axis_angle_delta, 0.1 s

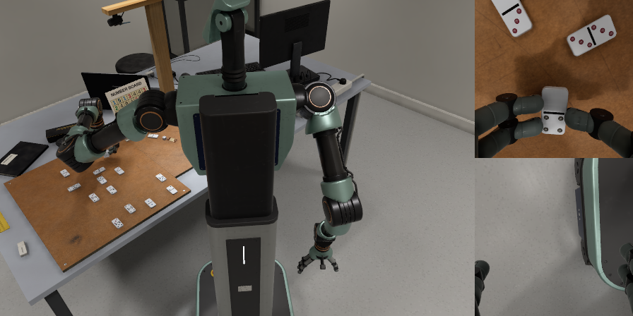R 3 -309 447, 0 0 -100, 9 100 0, 126, tips 0 -75 146, 12 74 147, -12 74 147. L 417 547 789, 0 -1 -100, -15 99 -1, 18, tips 0 18 129, 12 -17 131, -12 -17 131. Base. Camera -870 35 1793, 77 -3 -64, -6 -100 -3

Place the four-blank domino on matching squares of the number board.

right position: 0.0 0.0 0.0; rotation: -0.64 -0.77 0.03 0.1
left position: 1.8 -5.3 -0.1; rotation: -0.07 0.01 -1.00 12.9; gripper: 0.3; thumb: 0.0 -0.3 -0.2; index: 0.0 0.2 -0.1; middle: 0.0 0.2 -0.1
